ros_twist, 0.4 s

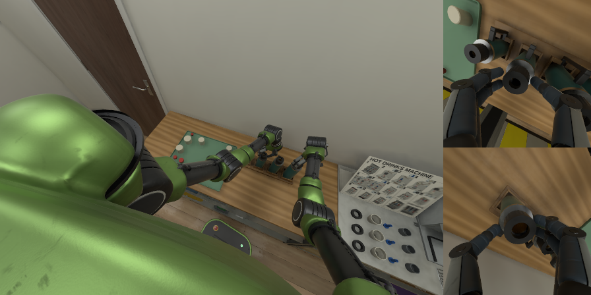R 675 -169 209, -14 10 -98, -79 58 17, 54, tips 0 -36 145, 12 35 147, -12 35 146. L 647 35 174, -10 22 -97, 40 -89 -24, 44, tips 0 31 145, 12 -30 146, -12 -30 146. Base. Head 31 58. Camera 96 35 1020, 46 27 -85, 51 -86 0

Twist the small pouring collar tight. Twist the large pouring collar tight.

right_twist: {linear: {x: 0.000, y: 0.000, z: 0.000}, angular: {x: 0.00, y: 0.00, z: 0.00}}
right_gripper: {position: 0.054}
right_thumb: {thumb_x: 0.000, thumb_y: 0.000, thumb_z: 0.000}
right_index: {index_x: 0.000, index_y: 0.000, index_z: 0.000}
right_middle: {middle_x: 0.000, middle_y: 0.000, middle_z: 0.000}
left_twist: {linear: {x: 0.000, y: 0.001, z: -0.001}, angular: {x: 0.00, y: 0.01, z: 0.01}}
left_gripper: {position: 0.045}
left_thumb: {thumb_x: 0.000, thumb_y: 0.000, thumb_z: 0.000}
left_index: {index_x: 0.000, index_y: 0.000, index_z: 0.000}
left_middle: {middle_x: 0.000, middle_y: 0.000, middle_z: 0.000}
cmd_vel: {linear: {x: 0.000, y: 0.000}, angular: {z: 0.000}}
head: {pan: 0.00, tilt: 0.00}
